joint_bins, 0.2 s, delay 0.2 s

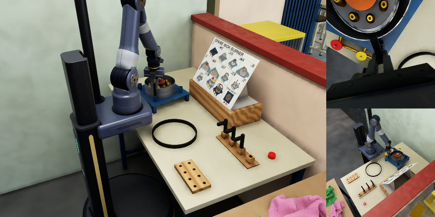R joints -32 24 124 1 31 161, 293 149 158, 1 1 -100, 78 -63 0, 14. Torso joints 583. Base. Camera -369 -1248 965, 39 76 -53, 88 -47 -2

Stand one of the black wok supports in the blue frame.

129 128 129 130 126 126 60 128 128 128 128
